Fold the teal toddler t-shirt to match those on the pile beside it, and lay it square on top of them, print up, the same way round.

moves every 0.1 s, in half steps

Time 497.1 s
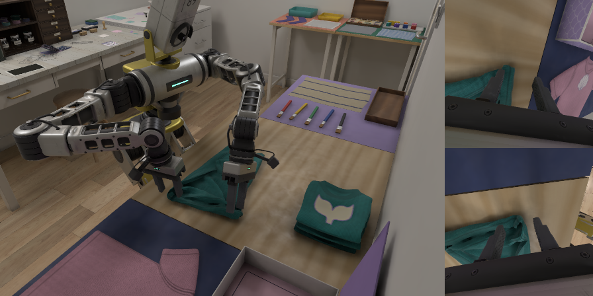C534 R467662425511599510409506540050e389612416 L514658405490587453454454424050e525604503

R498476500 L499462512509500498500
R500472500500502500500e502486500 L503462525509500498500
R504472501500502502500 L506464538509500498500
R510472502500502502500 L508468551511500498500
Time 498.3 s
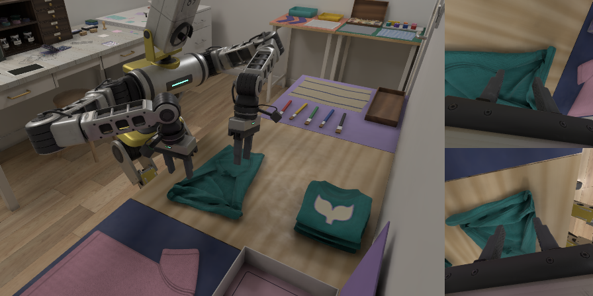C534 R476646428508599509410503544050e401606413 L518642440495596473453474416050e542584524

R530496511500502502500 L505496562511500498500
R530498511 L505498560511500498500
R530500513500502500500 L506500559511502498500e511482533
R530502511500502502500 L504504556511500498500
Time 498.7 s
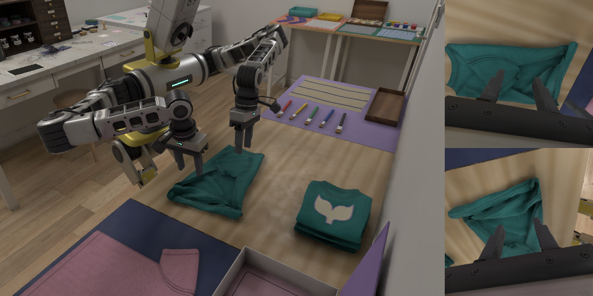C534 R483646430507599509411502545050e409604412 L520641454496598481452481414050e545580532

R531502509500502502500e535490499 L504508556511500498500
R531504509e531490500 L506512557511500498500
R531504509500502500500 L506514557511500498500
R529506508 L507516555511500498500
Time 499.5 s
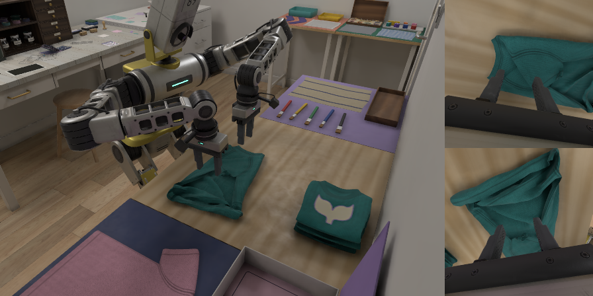C534 R495648434505599509412500548050e423602412 L522648477500600495452495413050e551578544

R518504504 L503516531506500499500
R514504503 L503512525504500499500
R510502502 L504508519504500499500
R506502499 L503506513
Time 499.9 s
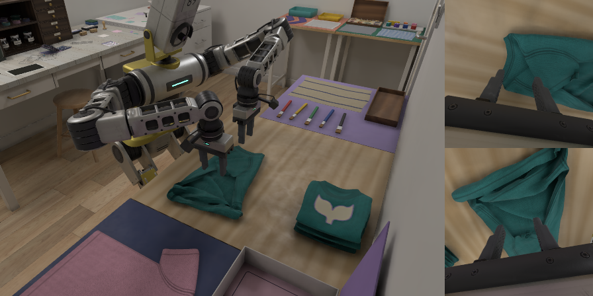C534 R499648434505599509412500548050e426602412 L523651483500600499452499412050e552579547

L501504506
R502500500 L500502502
hold
R500500500500502502500
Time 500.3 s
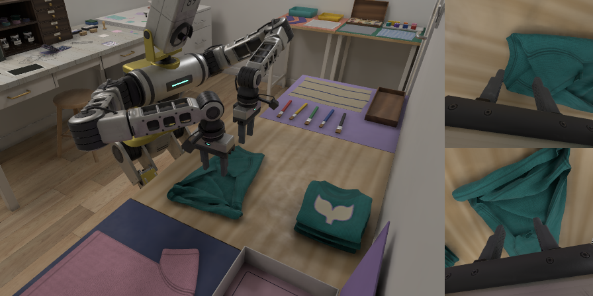C534 R499648434505599509412500548050e427602413 L523651484500600499452500412050e552579548

hold
R500500500500500500500
R500500502500500500505 L500502500500500500497
R501504504 L500504498
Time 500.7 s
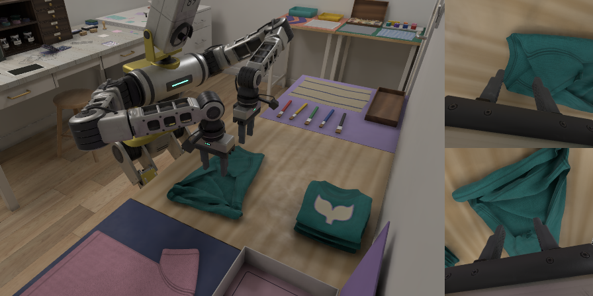C534 R499648434505600509413500549051e427602413 L523651484500600499452500412047e552579548

R503512507 L499510496500500500497
R506522510498500502500 L497516493
R507528514495500503500 L498522491498500502496
R507532514495500503500 L498526491
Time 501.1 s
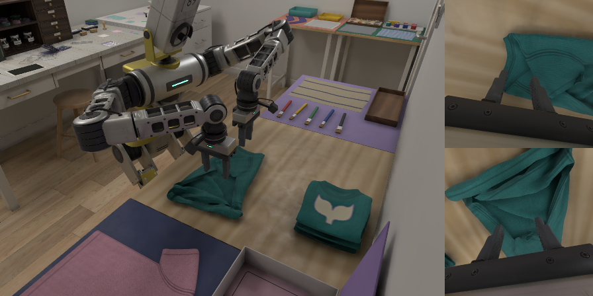C534 R500653436503600507413500549055e429604413 L523655482500600499452499412040e552580546

R505536513496498501500 L498528491498502502500
R504538511496500501500 L497530493498502502500
R505536507495500503500 L499530496498500502500
R503536505495500503500 L498528498498500502500
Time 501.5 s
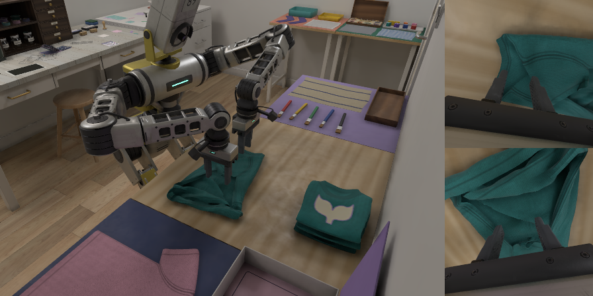C534 R501661439502600503413500549055e432606413 L522661481499600497451497413040e553584544

R502534502495500503500 L498524500498500502500
R500526502496500501500e506500501 L498518502498500502500
R502516500 L500512500
hold
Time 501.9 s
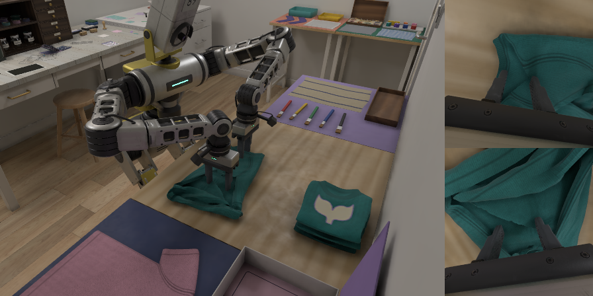C534 R502667439500600500413500549055e434607413 L522665481498600496451495413040e554586543

R500502500 L500502500
hold
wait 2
L500502500
L500506500
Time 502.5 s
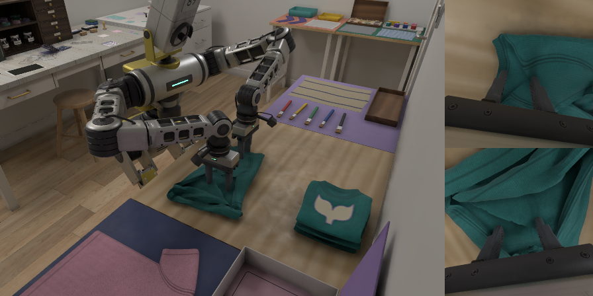C534 R502667439500600501413500549055e434607413 L522666481498600496451495413040e554586543

L500508500
L500508500
L500506500
L500506500
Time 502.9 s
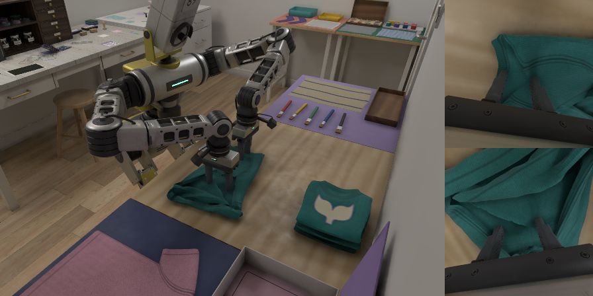C534 R502667439500600501413500549055e434607413 L522667481498600496451495413040e554587543

hold
hold
R500500500
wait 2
R500500498500500500507
L502504502
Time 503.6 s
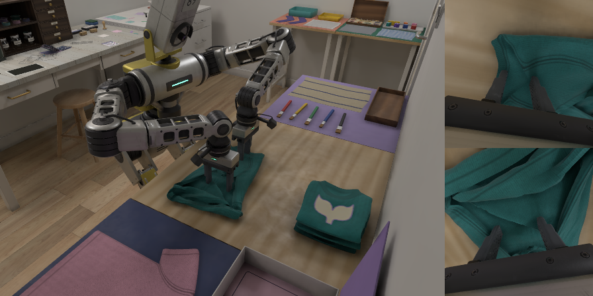C534 R502667439500600501413500549062e434607413 L522667481497600495451495413040e554587543

R499500496498500502500 L505504505
R499500494 L507502506
R499500494495500503500 L509502508
R498500491495500503500 L510504510
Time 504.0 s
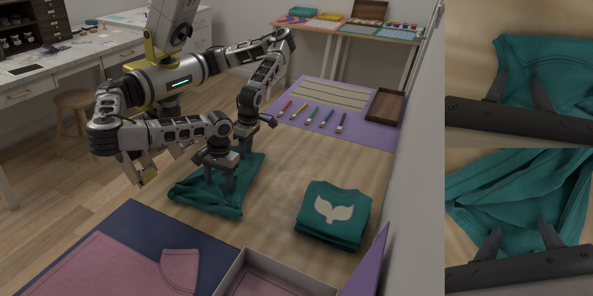C534 R501667438499600498413500549062e435607413 L523667482497600495451495413041e555587544

R498500489495500503500 L514504513
R499500487493500503500 L513502515
R499500487493500503500 L513504515
R499500487493500505500 L513504515
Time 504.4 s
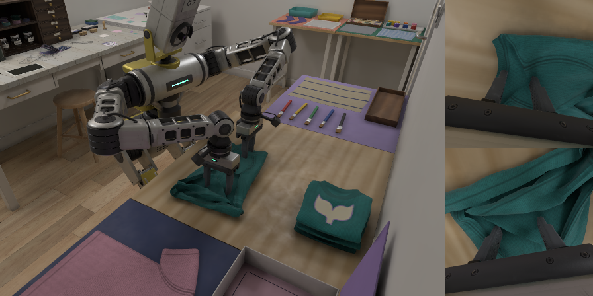C534 R501667435496600493413500549062e435606414 L526667484497600495451494413041e556587548

R499500487495500505500 L516502514
R499500487495500503500 L516504514
R496502489493500503500 L513504515
R496502489493500503500 L513502515
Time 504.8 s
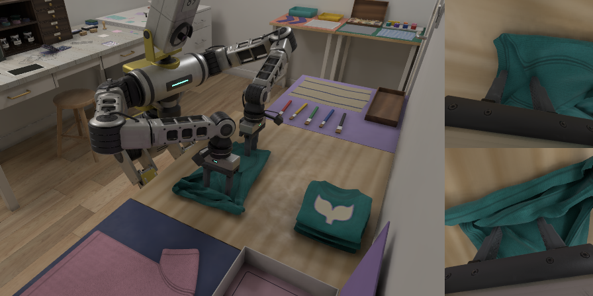C534 R500667433494599489413500549062e436606414 L529667487497600495451494413041e557587551

R498500489 L513502515
R499500487 L514502513
R499500487 L514502513
R499502487 L513504515
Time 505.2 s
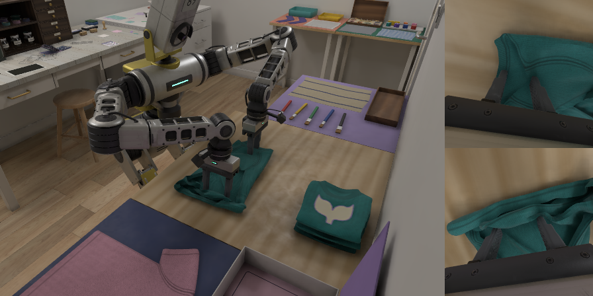C534 R500667430493599488413500548062e435606414 L531667490497600495451495413041e558588555

R497502487 L515502516
R497500487 L516502514
R499500487 L514504513
R499500487 L514502513
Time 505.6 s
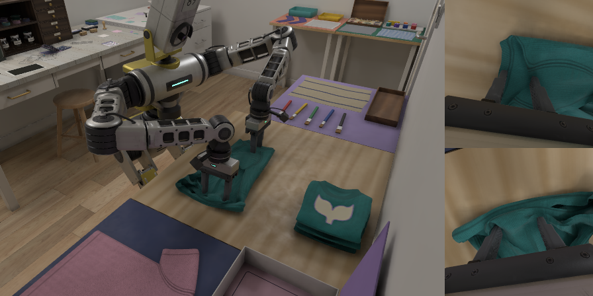C534 R499667428494599488413500549062e434606413 L534667492497600495451495413040e559588558

R498500489 L513502515
R498500489 L513502515
R497500487 L514502513
R497500487 L514502513
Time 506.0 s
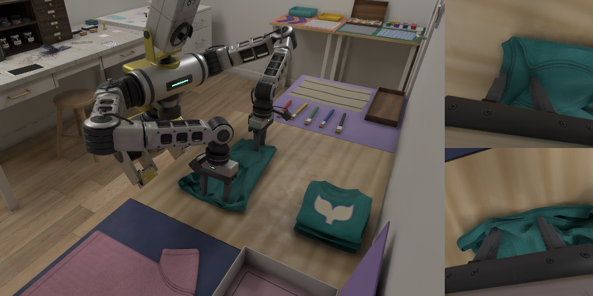C534 R499667425493599488413500549062e433606413 L536667495497600495451495413040e560589562

R499502487 L514502513
R499502487 L514502513
R499500487 L512502513
R498500489 L510502510
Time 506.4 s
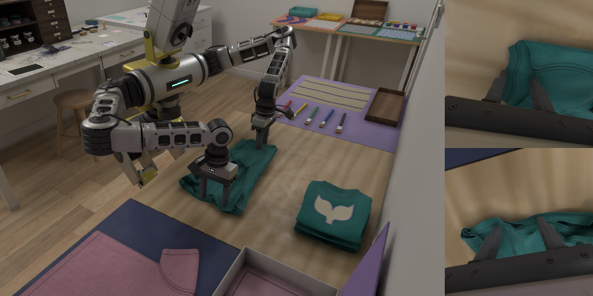C534 R498667422493599488413500549062e432606413 L539668498497600496451495413040e560590565

R498500491 L509502508
R499500494 L507500508
R501500496 L505500505
R501502496 L503500503
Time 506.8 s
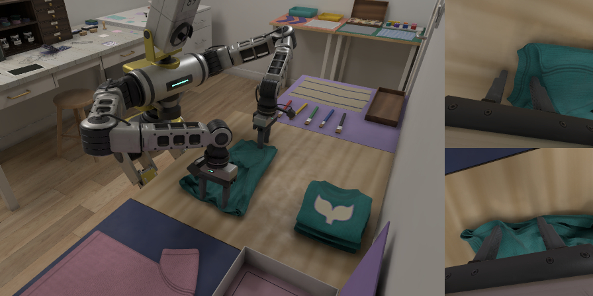C534 R498667421493599488413500549062e431606413 L540668499497600496451495413040e560590567

L502500500
hold
hold
R498498500500500500497
R498494500500502500500
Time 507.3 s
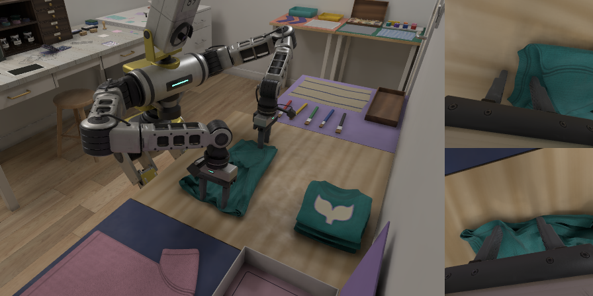C534 R498667421493599488413500549059e431606413 L541668499498600496451495413040e561590567

R500486500500504500497
R500480502500504500500
R497474503500506498497
R493470503502508498500
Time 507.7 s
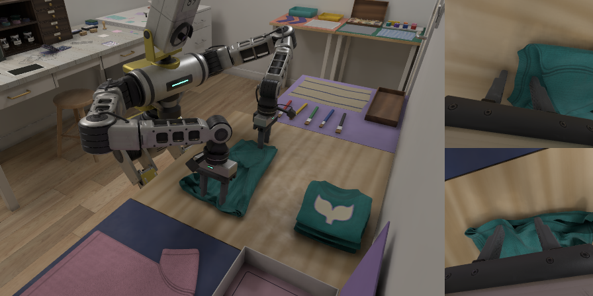C534 R498663421493599489414500552053e431605413 L541668499498600496451495413040e561590567

R490468508502510498497
R487470514502510498500
R481476521502510498497
R477482524503510497500
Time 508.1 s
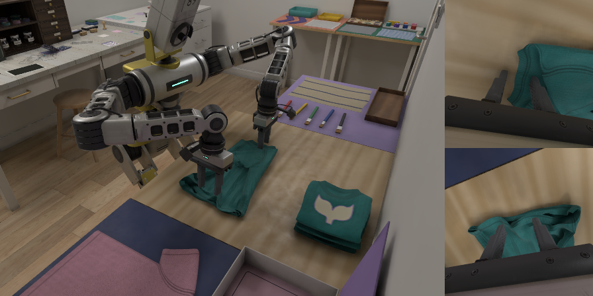C534 R495657423494599491418500557047e428602413 L541668499498600496451495413040e561590567

R473486529503510497497
R470488534502512498500
R467492538504512499497
R467496538504510499500e474494498
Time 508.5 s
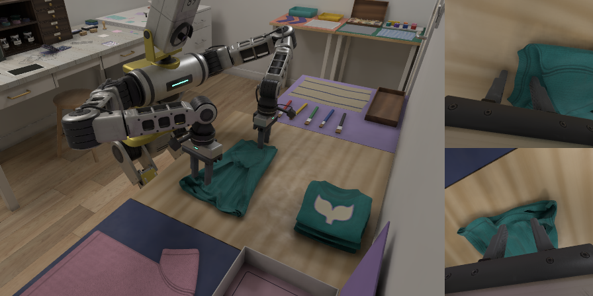C534 R488654431496600494424501565041e422602412 L541668499498600496451495413040e561590567

R467498538502510498497e476494499
R467500538502510498500e478498499
R470504536505510497500e478502499
R474510533505512497500e482502500
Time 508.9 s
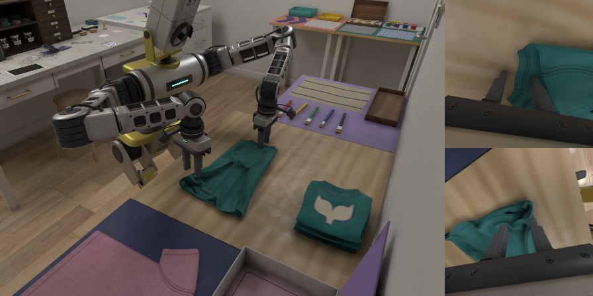C534 R481654440497600496429501571038e417601412 L541668499498600496451495413040e561590567

R480518526502512498500
R484524519502510498500
R490528510502508498497
R495530503502508498497
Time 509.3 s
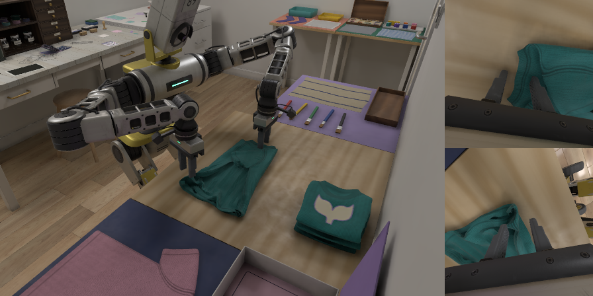C534 R477658444499600498435501576037e414603412 L541668499498600496451495413040e560590567

R500528500502508498500
R500524500502506498500
R500516498
R500508498
